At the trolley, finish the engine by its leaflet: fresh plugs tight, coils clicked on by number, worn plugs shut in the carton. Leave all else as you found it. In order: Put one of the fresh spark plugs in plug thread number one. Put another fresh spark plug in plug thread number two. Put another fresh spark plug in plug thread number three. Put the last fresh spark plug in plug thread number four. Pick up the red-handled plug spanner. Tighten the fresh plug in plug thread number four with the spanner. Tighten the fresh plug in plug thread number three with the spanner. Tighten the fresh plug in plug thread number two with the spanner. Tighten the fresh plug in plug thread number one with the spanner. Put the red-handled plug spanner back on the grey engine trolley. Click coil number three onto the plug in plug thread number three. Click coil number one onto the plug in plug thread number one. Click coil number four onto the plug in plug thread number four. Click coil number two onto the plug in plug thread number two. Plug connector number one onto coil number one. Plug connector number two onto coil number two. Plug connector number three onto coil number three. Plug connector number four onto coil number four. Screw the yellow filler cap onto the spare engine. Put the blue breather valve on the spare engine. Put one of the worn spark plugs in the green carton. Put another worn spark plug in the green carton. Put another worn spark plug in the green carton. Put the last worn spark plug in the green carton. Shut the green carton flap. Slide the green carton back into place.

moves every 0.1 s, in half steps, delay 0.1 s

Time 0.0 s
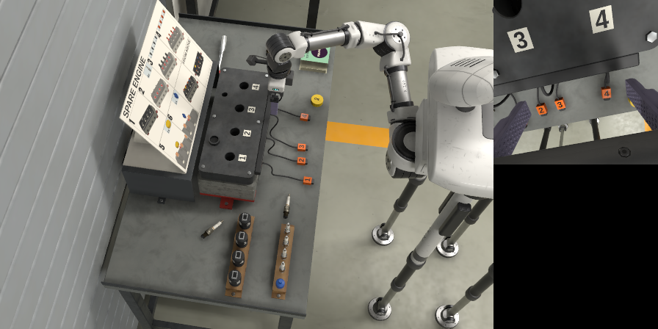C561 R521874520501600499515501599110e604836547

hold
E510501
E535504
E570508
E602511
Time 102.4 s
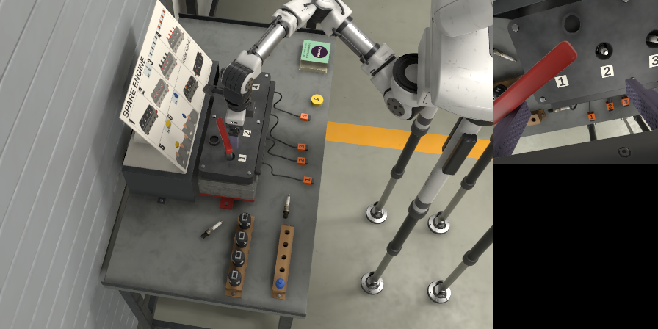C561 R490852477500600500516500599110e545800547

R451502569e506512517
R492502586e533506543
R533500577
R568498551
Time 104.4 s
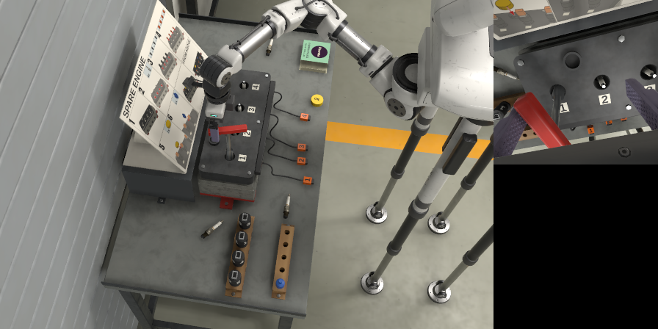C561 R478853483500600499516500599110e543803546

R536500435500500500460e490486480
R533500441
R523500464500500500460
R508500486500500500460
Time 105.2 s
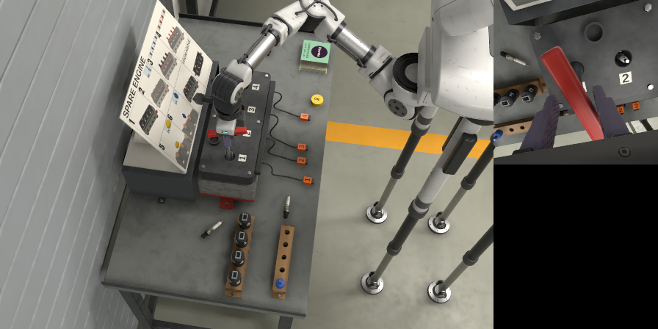C561 R486853470500600500516500599032e541800542

hold
hold
R500500500500544500500e496512501
R500500500500582500500
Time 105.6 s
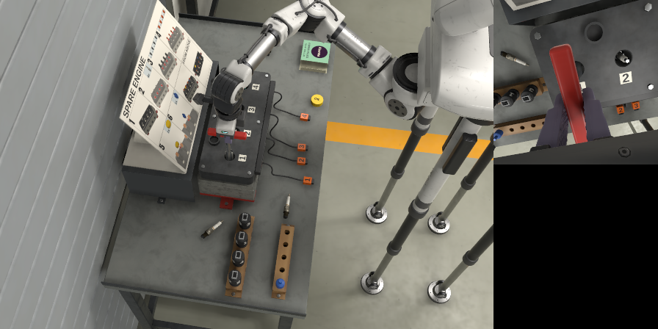C561 R486853470500600500516500599018e541800542

R500500500498570501500
hold
hold
hold
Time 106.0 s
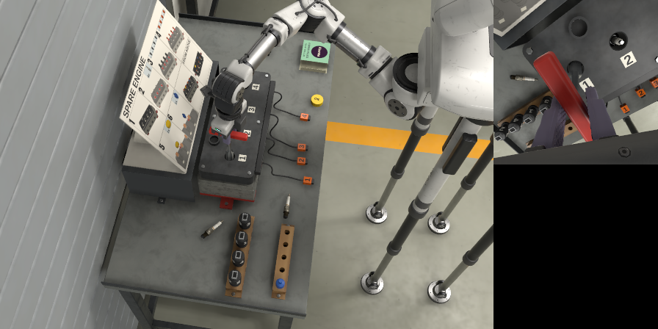C561 R486853470500600500550501587024e541801542

R498500501499468498500
R498500501501432497500
R498500501500442500500
hold
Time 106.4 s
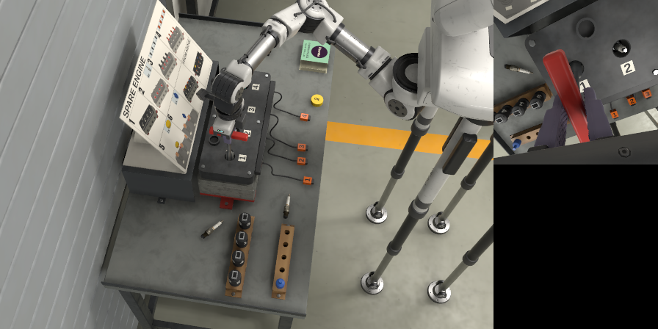C561 R486853470501600500527500596018e539804542

hold
R499500498500502500500
R499494498
R500470500
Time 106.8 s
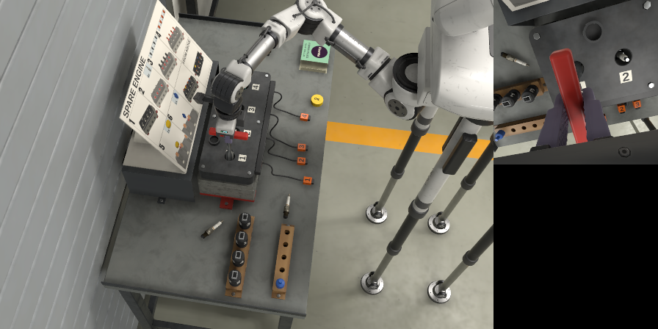C561 R486853470501600500518500598018e539805542

R500438500e507468491
R501410502e510454486
R502400510e515454488
R509428546e525474516
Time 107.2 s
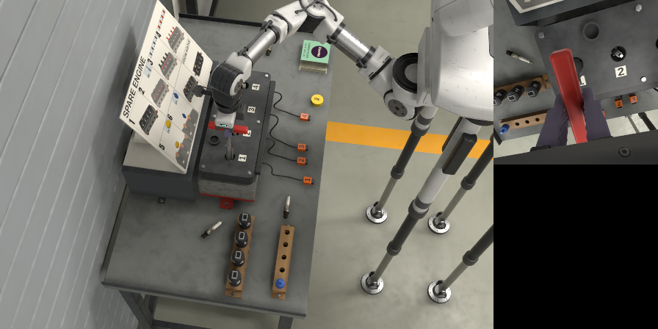C561 R485842470500600499518500598018e540800541

R514464584e542492549
R517488609e553504568
R518496613e557508566
R518500611e558512564
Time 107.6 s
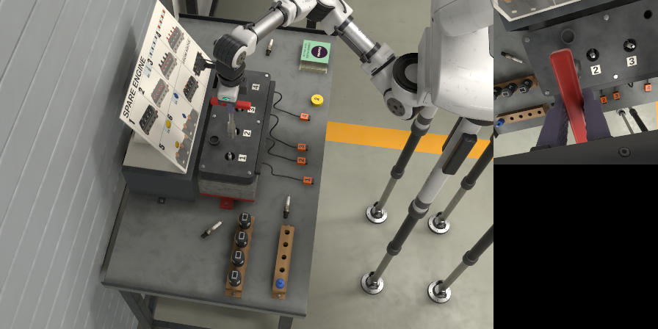C561 R488832485500600499518501598018e548797548

R518500611e558512557
R518500613502500499500e558514553
R518498613e556514547
R518498611e557514543
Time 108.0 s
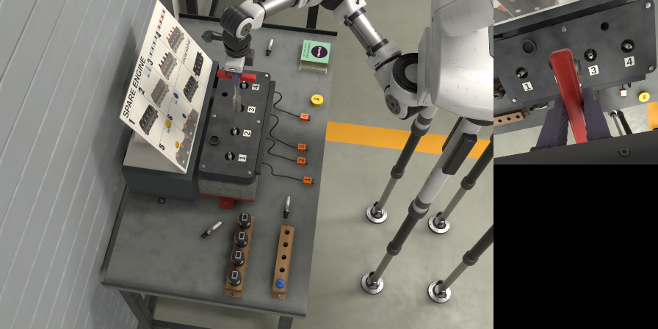C561 R491832508500600499518501598018e560799561

R519500608e555514539
R517514596e549520535
R512530579e543520529
R507550547e534506517
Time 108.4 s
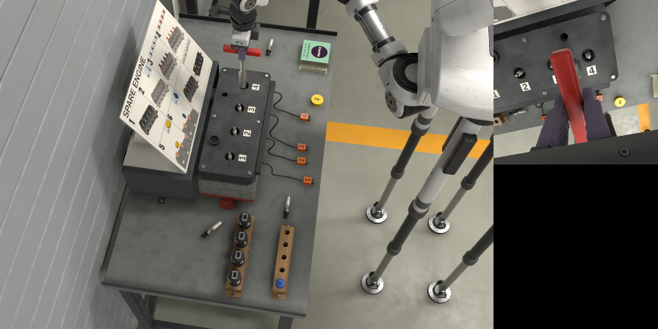C561 R495833530500600499518501598018e571803569

R502556516e523500511
R500536500e510500505
R499514498
hold
